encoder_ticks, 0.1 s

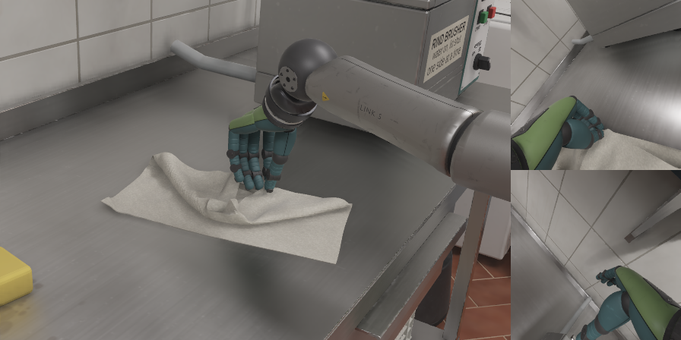R joints 98 16 -68 73 -120 93 -130, 663 -40 1239, 0 0 -100, 100 2 0, 96, tips 15 -12 123, 21 106 124, 4 106 125, -13 107 122, -28 104 102. L joints 24 56 -33 106 70 -59 -19, 499 265 880, 1 1 -100, -67 74 0, 0, tips 16 -41 125, 22 -53 126, 4 -48 126, -13 -47 122, -28 -49 110. Camera 288 1147 1313, 23 -88 -42, -96 -28 7
3161,2229,1271,2882,683,3102,572,96,15,-12,123,21,106,124,4,106,125,-13,107,122,-28,104,102,2319,2684,1678,3257,2843,1376,1834,0,16,-41,125,22,-53,126,4,-48,126,-13,-47,122,-28,-49,110

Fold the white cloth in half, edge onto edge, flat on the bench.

3161,2229,1271,2882,683,3102,572,96,15,-12,123,21,106,124,4,106,125,-13,107,122,-28,104,102,2320,2684,1678,3258,2844,1374,1834,0,17,-55,120,21,-44,122,5,-43,123,-13,-47,122,-28,-49,110
